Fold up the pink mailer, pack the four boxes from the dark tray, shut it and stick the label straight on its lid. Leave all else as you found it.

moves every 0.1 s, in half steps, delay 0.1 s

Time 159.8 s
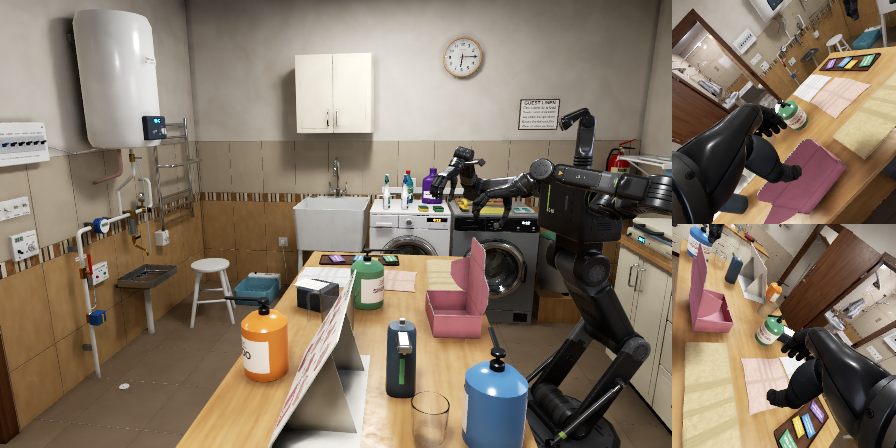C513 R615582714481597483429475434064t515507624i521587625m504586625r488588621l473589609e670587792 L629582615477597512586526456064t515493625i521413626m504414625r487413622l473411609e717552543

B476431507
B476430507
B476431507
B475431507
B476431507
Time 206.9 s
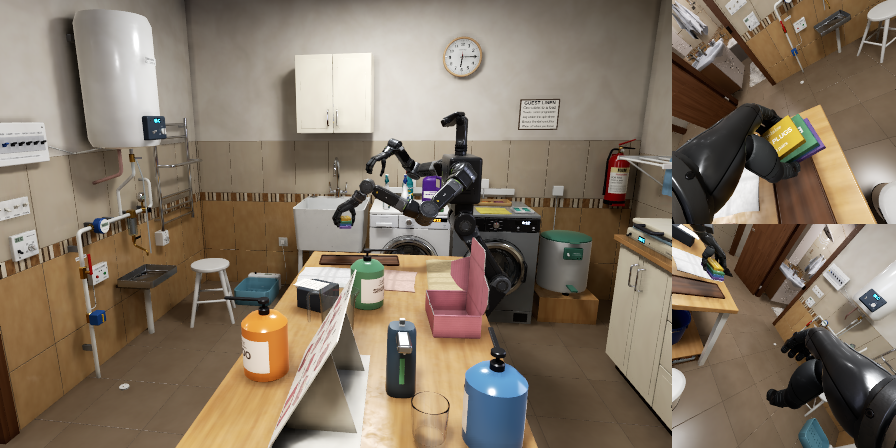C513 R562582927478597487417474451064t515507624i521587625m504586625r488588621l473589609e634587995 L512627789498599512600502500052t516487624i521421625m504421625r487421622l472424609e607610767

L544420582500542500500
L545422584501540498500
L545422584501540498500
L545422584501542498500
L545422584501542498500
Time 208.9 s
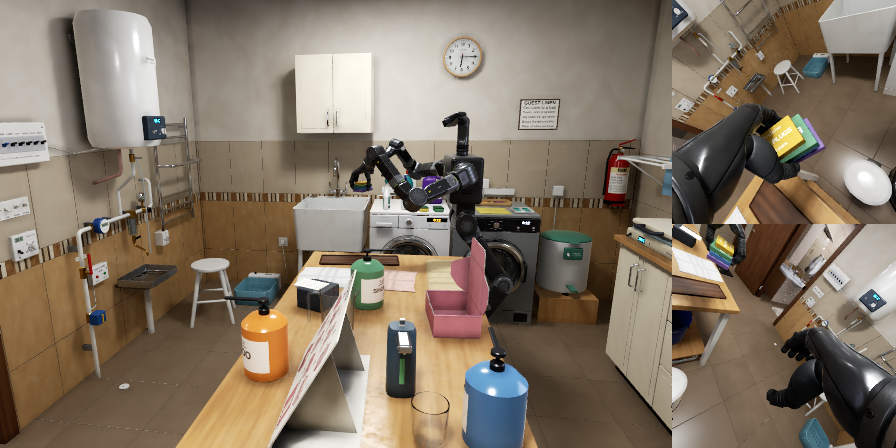C513 R564582927478597487417474451064t515507624i521587625m504586625r488588621l473589609e636587994 L536590828506599511577502436052t515488624i521421625m504421625r487421622l472424609e596597776

B490503499
B490503499
B490502500
B490502500
B490503500
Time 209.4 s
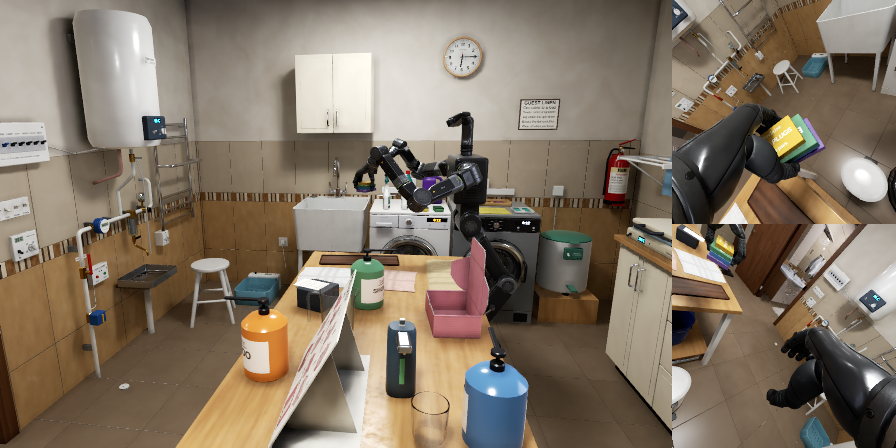C513 R570582925478597487417474451064t515507624i521587625m504586625r488588621l473589609e641587992 L541590826506599511577502436052t515488624i521421625m504421625r487421622l472424609e601597774

B491502500
B492502500
B493502500
B495502500
B496501500
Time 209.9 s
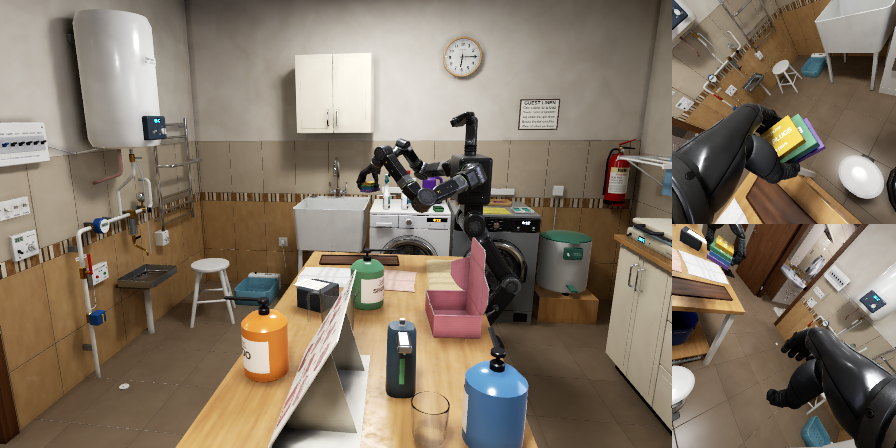C513 R574582924478597487417474451064t515507624i521587625m504586625r488588621l473589609e646587991 L545590825506599511577502436052t515488624i521421625m504421625r487421622l472424609e605597773

hold
hold
B499500500
B497500500
B496501500
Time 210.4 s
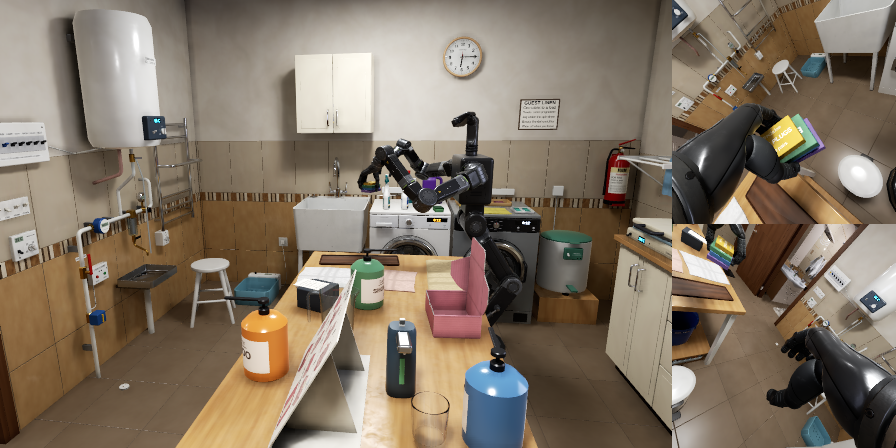C513 R575582923478597487417474451064t515507624i521587625m504586625r488588621l473589609e647587990 L546590825507599511577502436052t515488624i521421625m504421625r487421622l472424609e606597772

B495502500
B493502500
B492502500
B491502500
B490502500
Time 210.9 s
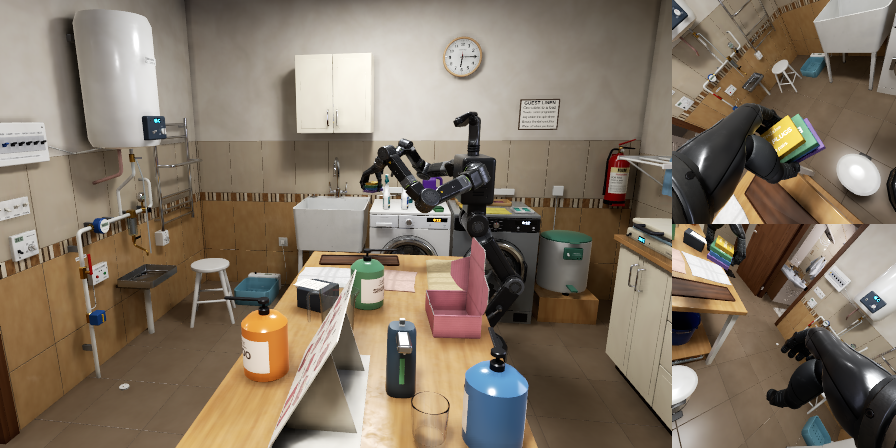C513 R578582922478597487417474451064t515507624i521587625m504586625r488588621l473589609e650587989 L549590824507599511577502436052t515488624i521421625m504421625r487421622l472424609e610597771

B490502500
L503496500 B490503499
B490503499
B491503500
B492502500
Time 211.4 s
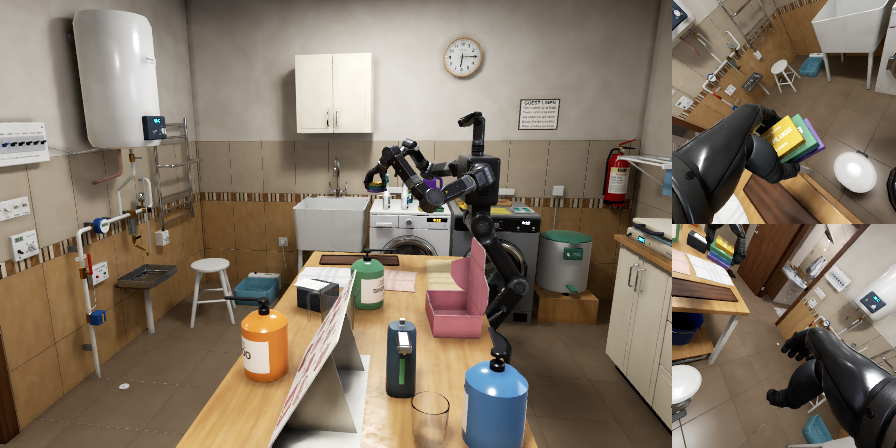C513 R584582921478597487416474451064t515507624i521587625m504586625r488588621l473589609e655587987 L555590822507599511577502436052t515488624i521421625m504421625r487421622l472424609e615597770

B492502500
B493502500
B494501500
B496501500
hold
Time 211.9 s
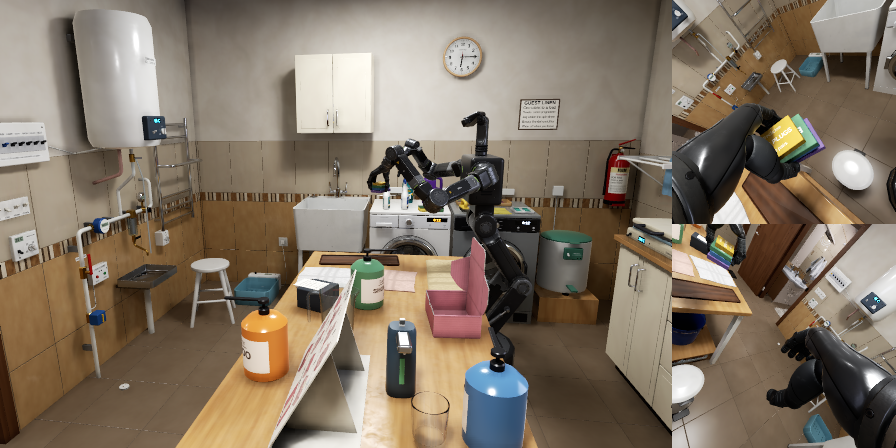C513 R588582919478597487416474451064t515507624i521587625m504586625r488588621l473589609e659587986 L559590821507599511577502436052t515488624i521421625m504421625r487421622l472424609e618597768

B499500500
hold
B498501500
B496501500
B494501500
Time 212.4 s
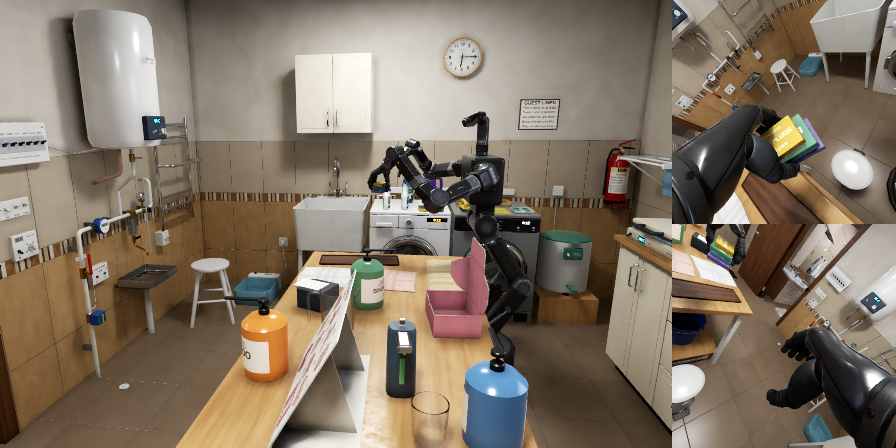C513 R588583919478597487416474451064t515507624i521587625m504586625r488588621l473589609e660587986 L559590821507599511577502436052t515488624i521421625m504421625r487421622l472424609e619597768

B493502500
Lt499476496m500508498r501503500 B492503500
B491502500
B490502500
B490502500
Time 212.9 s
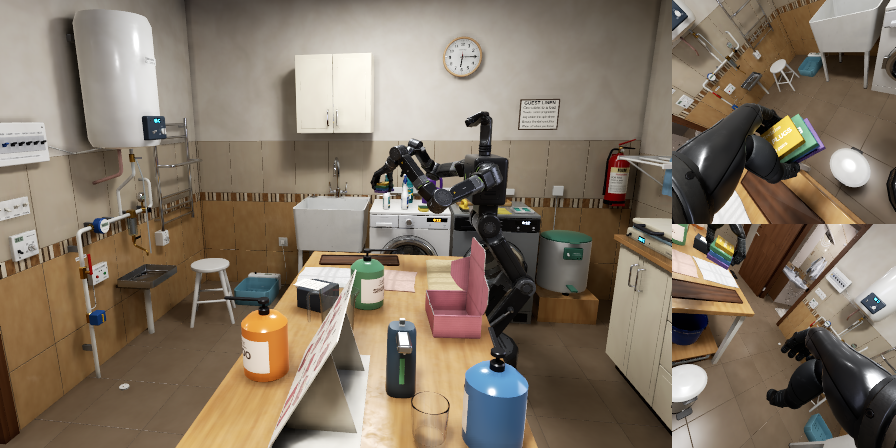C513 R592582917478597487416474451064t515507624i521587625m504586625r488588621l473589609e664587985 L563590819507599511577502436052t515488624i521421625m504421625r487421622l472424609e623597767

B490503499
B490503499
B490503500
B491502500
B492502500
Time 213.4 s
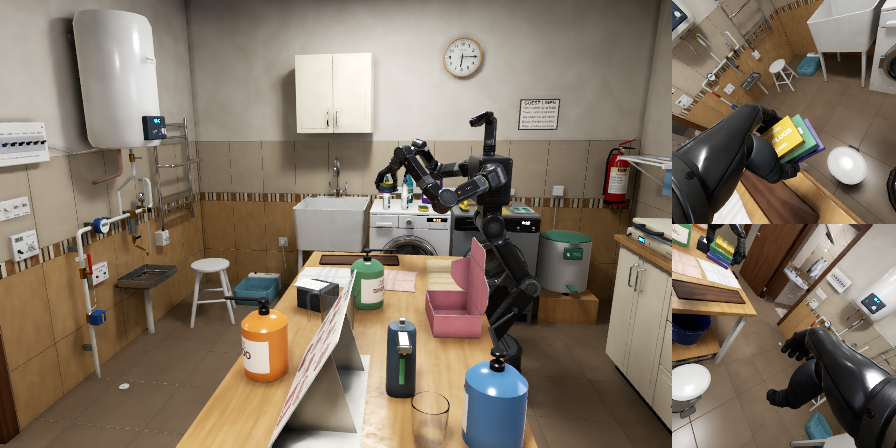C513 R598582916478597487416474451064t515507624i521587625m504586625r488588621l473589609e669587983 L568590817507599511577502436052t514488624i521421625m504421625r488421622l472424609e628597765

B493502500
B494501500
B496501500
B497501500
Lt501476496
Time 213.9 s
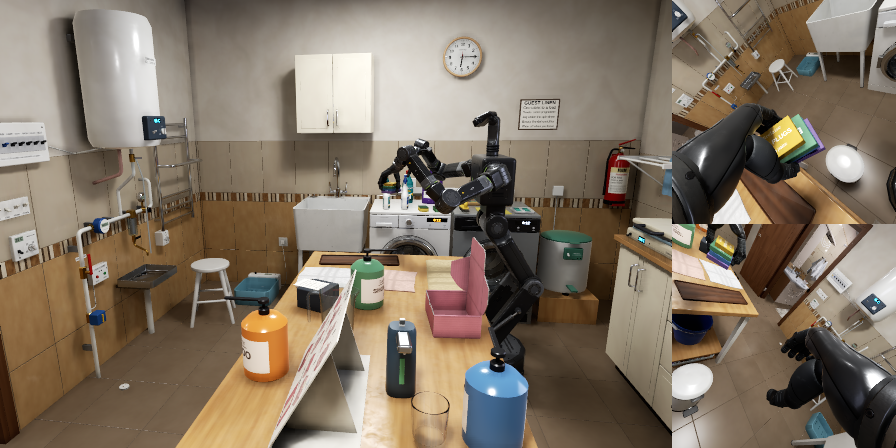C513 R601582915478597487416474451064t515507624i521587625m504586625r488588621l473589609e673587981 L572590816507599511577502436052t514488624i521421625m504421625r488421622l472424609e632597764

hold
B498500500
B496501500
B495501500
B494502500
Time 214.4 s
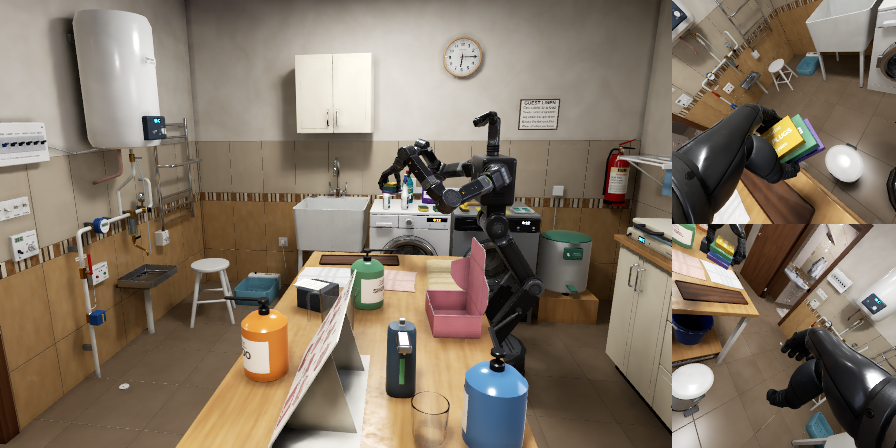C513 R602583914478597487416475451064t515507624i521587625m504586625r488588621l473589609e674587981 L572590816507599511577502436052t515488624i521421625m504421625r488421622l472424609e633597763

B493502500
B491502500
B490502500
B490503500
B490503500
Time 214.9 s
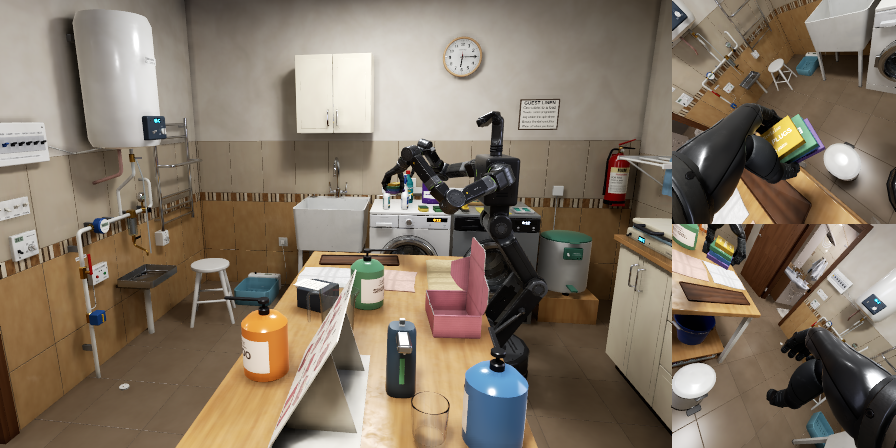C513 R605582913478597487416474451064t515507624i521587625m504586625r488588621l473589609e678587980 L576590815507599511577502436052t515488624i521421625m504421625r488421622l472424609e637597762

Lt502475496 B490503500
B491502500
B491502499
B492502499
B493502500
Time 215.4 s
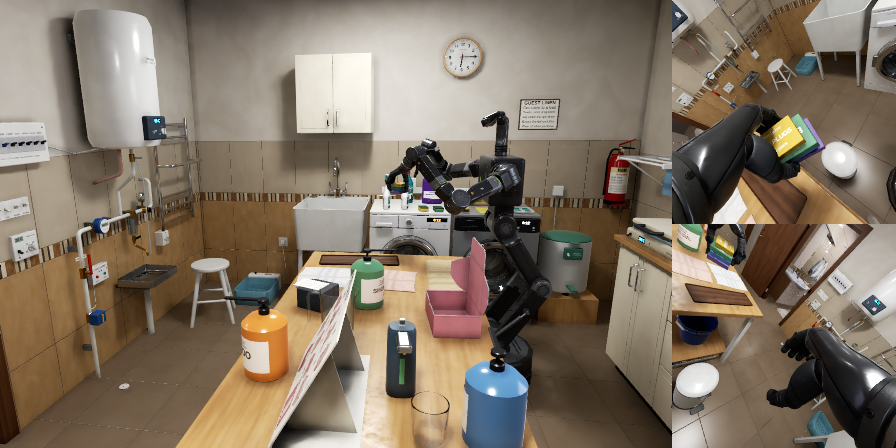C513 R611582911478597487416474452064t515507624i521587625m504586625r488588621l473589609e683587978 L582590813507599511577502436052t516488624i521421625m504421625r488421622l472424609e642597760

B494501500
B495501500
hold
B499501500
hold
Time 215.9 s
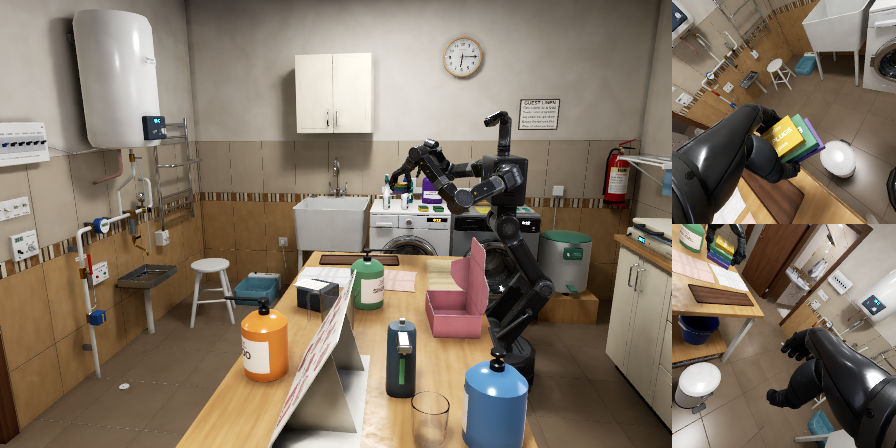C513 R614582910478597487416474452064t515507624i521587625m504586625r488588621l473589609e686587977 L585590812506599511577502436052t516488624i521421625m504421625r488421622l472424609e644597760

B498500500
B496501500
B494501500
B493502500
B493502500
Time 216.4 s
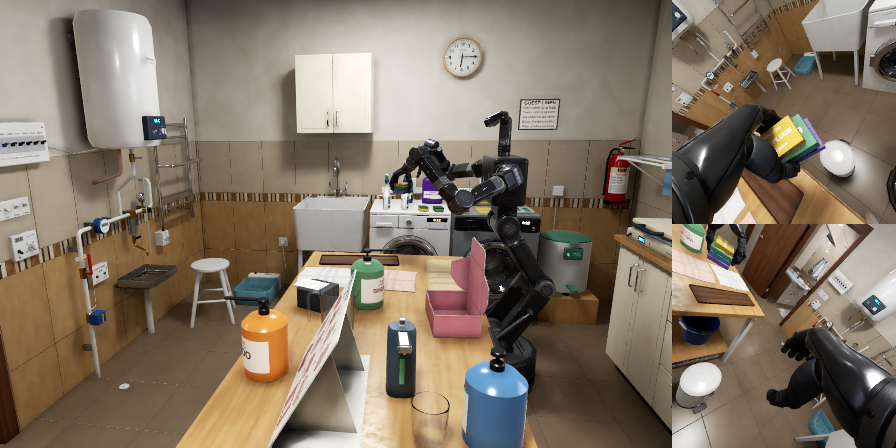C513 R615582910478597487416474452064t515507624i521587625m504586625r488588621l473589609e687587977 L586590812507599511577502436052t516488624i521421625m504421625r488421622l472424609e646597759

B492502500
B491502500
B490503500
B490503500
B490502500
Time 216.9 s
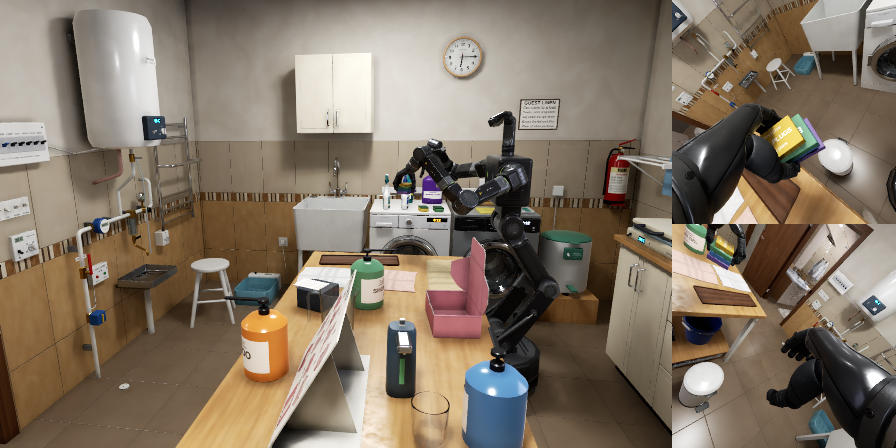C513 R619582908478597487416474452064t515507624i521587625m504586625r488588621l473589609e692587975 L590590810507599511577502436052t516488624i521421625m504421625r488421622l472424609e650597757

B490502500
B491502500
B491503500
B492502500
B494502499
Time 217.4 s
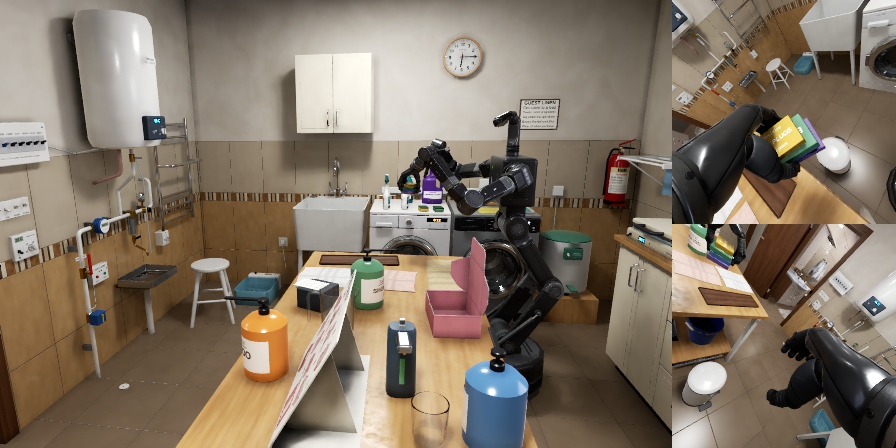C513 R625582907478597487416474452064t515507624i521587625m504586625r488588621l473589609e697587973 L596590808507599511577502436052t516488624i521421625m504421625r488421622l472424609e655597756

B496501500
B497501500
hold
B499500500
B498500500
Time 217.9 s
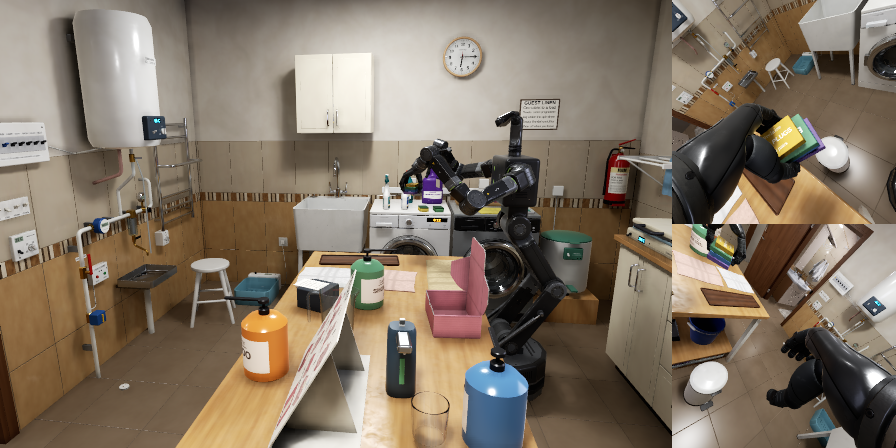C513 R627582906478597487416474452064t515507624i521587625m504586625r488588621l473589609e699587972 L598590807507599511577502436052t516488624i521421625m504421625r488421622l472424609e657597755

Lt500476496m501508498r500503500 B497501500
B495501500
B494502500
B493502500
B492502500
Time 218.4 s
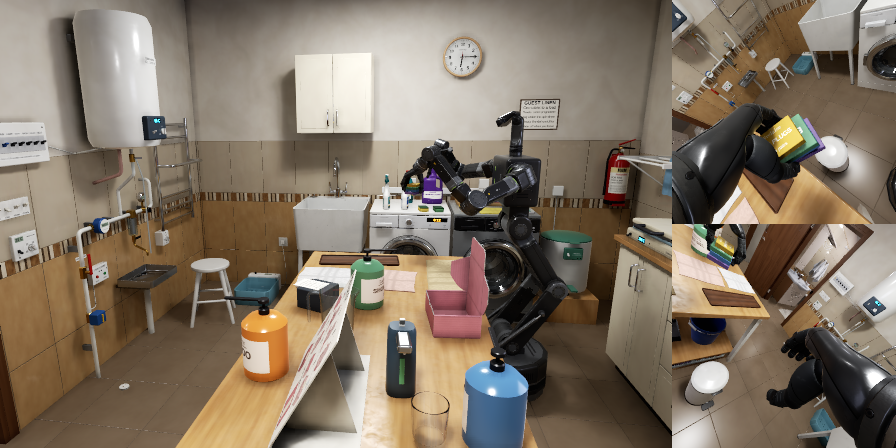C513 R629582905478597487416474452064t515507624i521587625m504586625r488588621l473589609e701587972 L600590807507599511577502436052t516488624i521421625m504421625r487421622l472424609e659597754

B491502500
B490503499
B490503499
B490502500
B490502500
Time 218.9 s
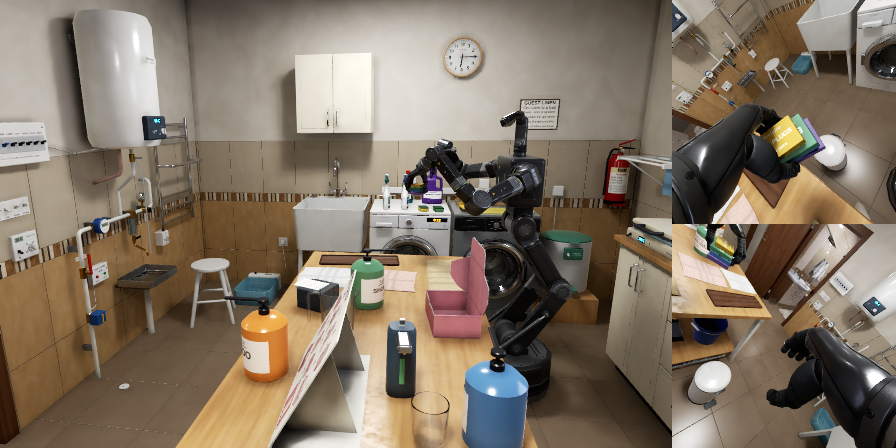C513 R634582904478597487416474452064t515507624i521587625m504586625r488588621l473589609e706587970 L604590805507599511576502436052t516488624i521421625m504421625r487421622l472424609e664597753

B490502500
B491503500
B493502500
B494502500
B495501500
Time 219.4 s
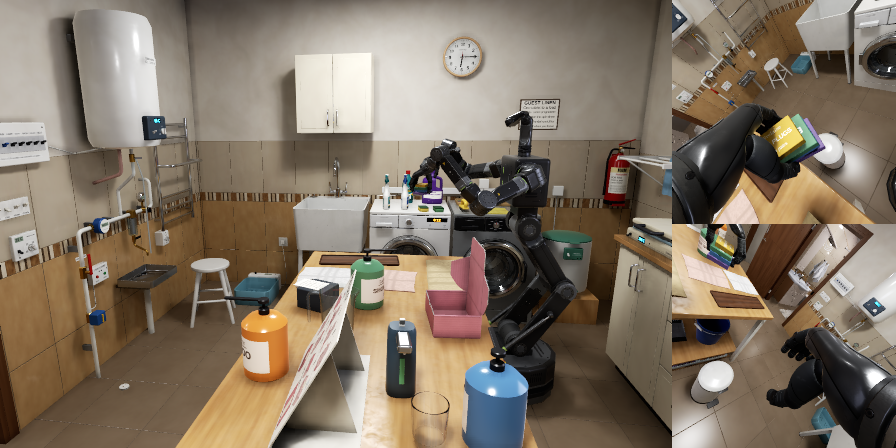C513 R639582902478597487416474452064t515507624i521587625m504586625r488588621l473589609e711587969 L609590804507599511576502436052t516488624i521421625m504421625r487421622l472424609e669597751

B496501500
hold
hold
B498500500
B495501500
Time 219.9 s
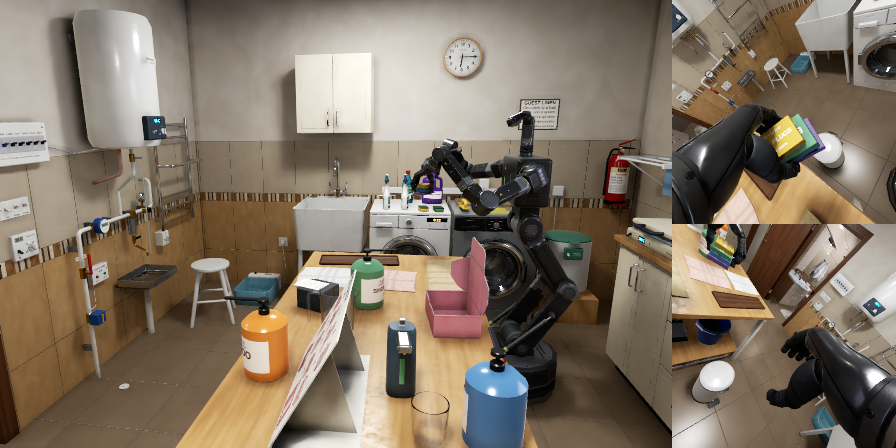C513 R640582901478597487416474452064t515507624i521587625m504586625r488588621l473589609e712587968 L611590803507599511576502436052t516488624i521421625m504421625r487421622l472424609e670597751

B492502500
B491503500
B491503500
B492502500
B493501500
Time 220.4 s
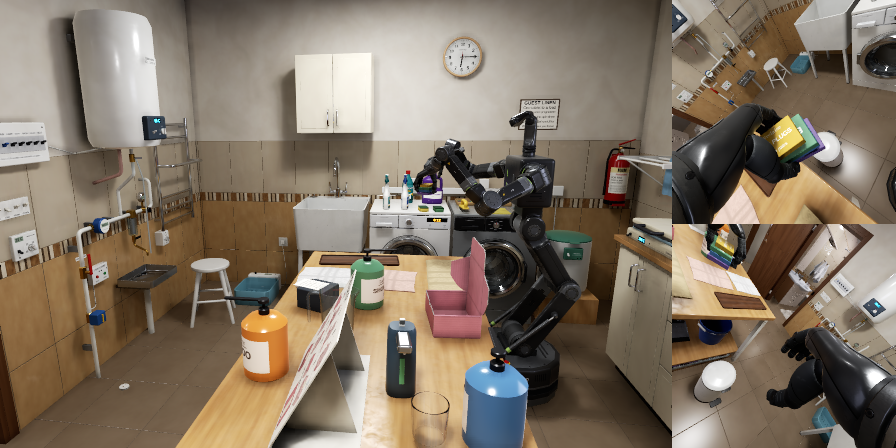C513 R644582900478597487416474452064t515507624i521587625m504586625r488588621l473589609e716587967 L615589802506599511576502436052t516488624i521421625m504421625r487421622l472424609e674597749

B495501500
hold
hold
B501502500
B501504500
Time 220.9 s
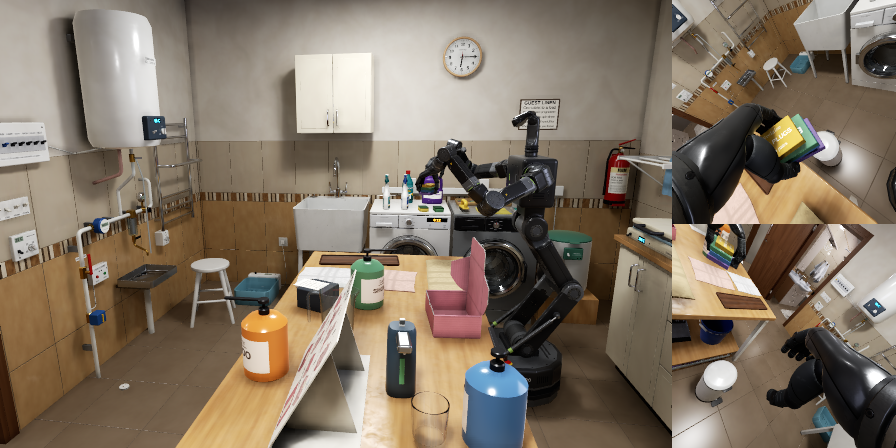C513 R646582899478597487416474452064t515507624i521587625m504586625r488588621l473589609e718587966 L616590801507599511576502436052t516488624i521421625m504421625r487421622l472424609e676597749

B500506500
B500506500
B500508500
B500509500
B500510500
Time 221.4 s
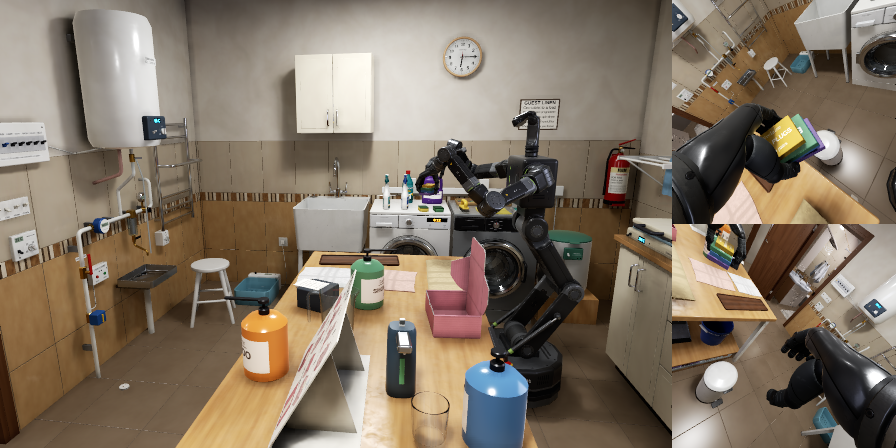C513 R646582896478597487416474452064t515507624i521587625m504586625r488588621l473589609e717587963 L616590798507599511576502436052t516488624i521421625m504421625r487421622l472424609e675597746

B501510500
B501510500
B501510500
B500510500
B500510500
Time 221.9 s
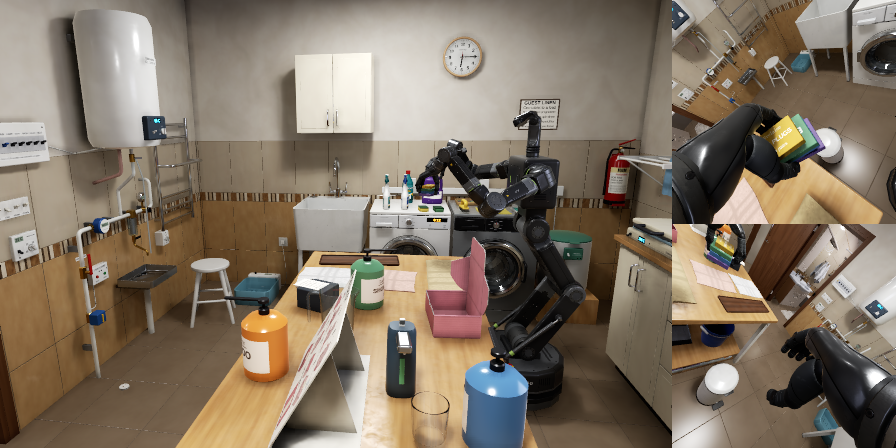C513 R644582891478597487416474452064t515507624i521587625m504586625r488588621l473589609e717587958 L615590793507599511576502436052t516488624i521421625m504421625r487421622l472424609e675597740

B500509500
B501508500
B501507500
B500506500
B500505500
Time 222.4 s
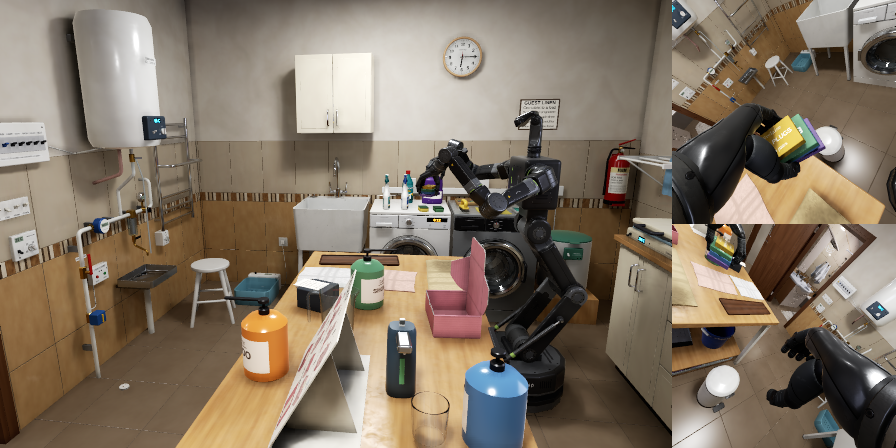C513 R644582886478597487416474452064t515507624i521587625m504586625r488588621l473589609e716587953 L614590788507599511576502436052t516488624i521421625m504421625r487421622l472424609e674597736

hold
hold
B500501500
B500502500
B500504500
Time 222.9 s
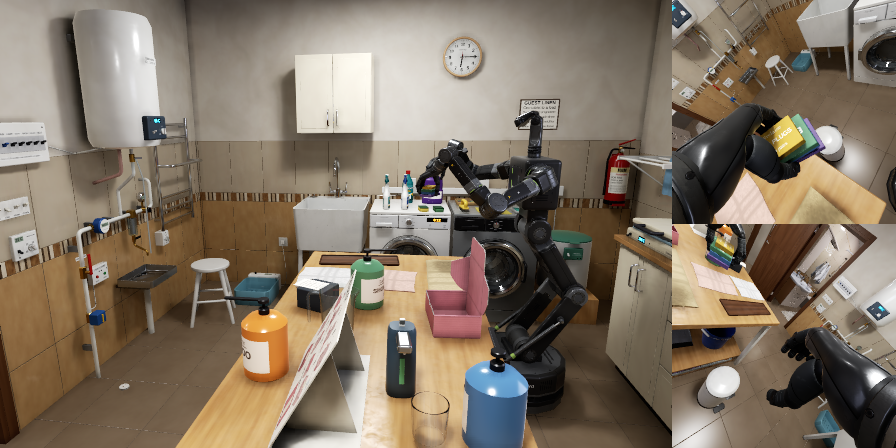C513 R644582885478597487416474452064t515507624i521587625m504586625r488588621l473589609e716587952 L614590787507599511576502436052t516488624i521421625m504421625r487421622l472424609e674597734

B500505500
B500506500
B500508500
B501509500
B501509499
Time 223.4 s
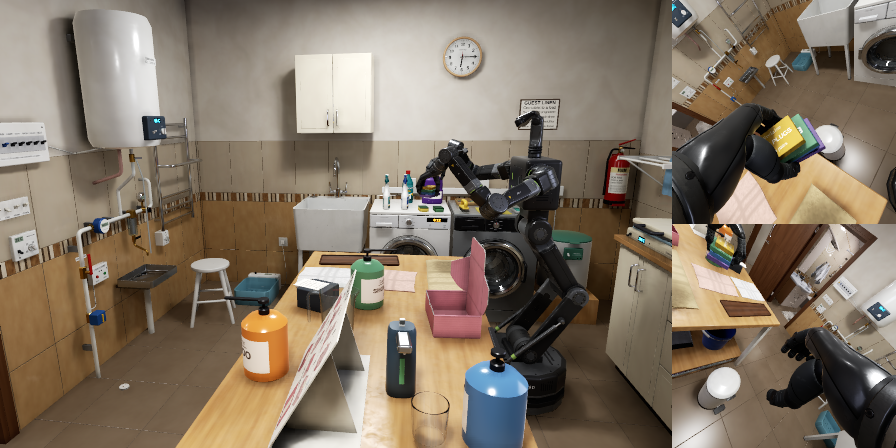C513 R644582882478597487416474452064t515507624i521587625m504586625r488588621l473589609e716587949 L614590784507599511576502436052t516488624i521421625m504421625r487421622l472424609e674597731

B501510500
B500510500
B500510500
B500510500
B501510500
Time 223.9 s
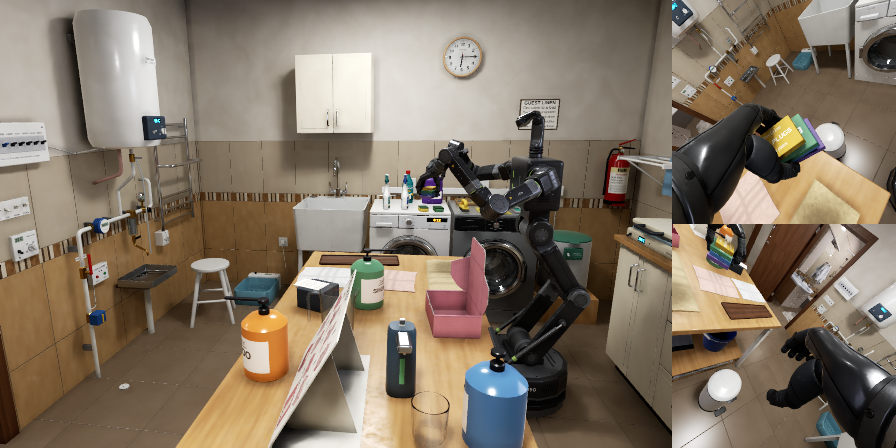C513 R643582877478597487416474452064t515507624i521587625m504586625r488588621l473589609e715587944 L613590779507599511576502435052t516488624i521421625m504421625r487421622l472424609e673597726

B501510500
B500509500
B500507500
B500506500
B500505500
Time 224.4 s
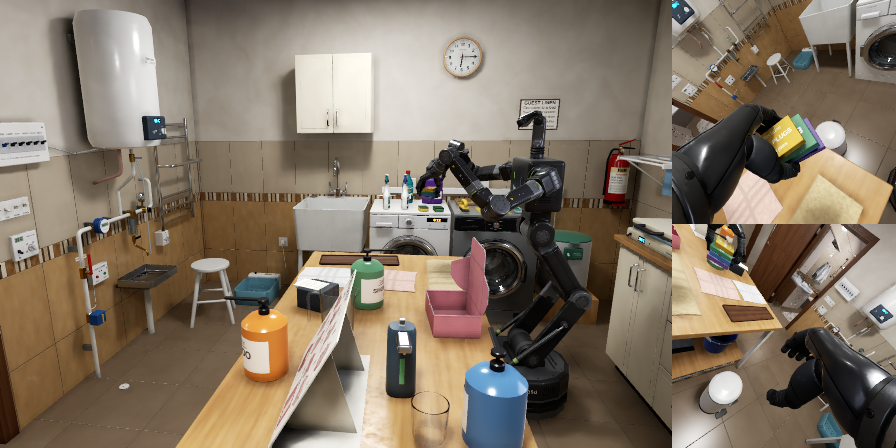C513 R642582872478597487416475452064t515507624i521587625m504586625r488588621l473589609e714587939 L612590774507599511576502436052t516488624i521421625m504421625r487421622l472424609e672597721

hold
B500501500
hold
B501502500
B501503500
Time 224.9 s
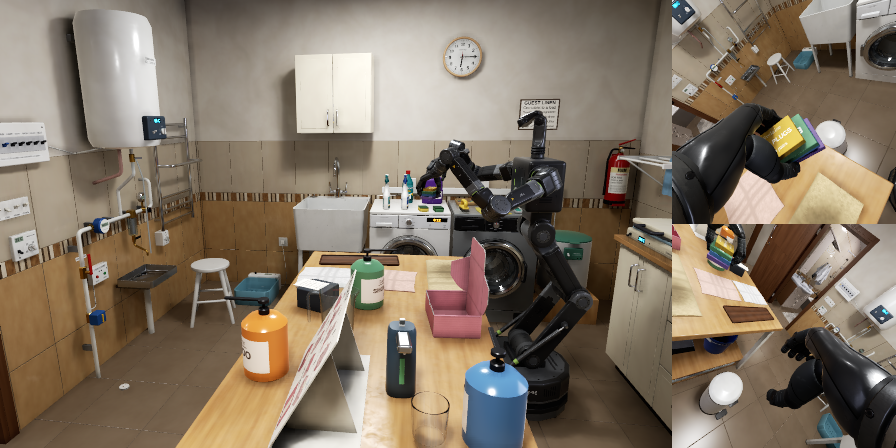C513 R642582871478597487416474452064t515507624i521587625m504586625r488588621l473589609e714587937 L612590773507599511576502436052t516488624i521421625m504421625r487421622l472424609e672597720

B500505500
B500507500
B500508500
B500508500
B500509500
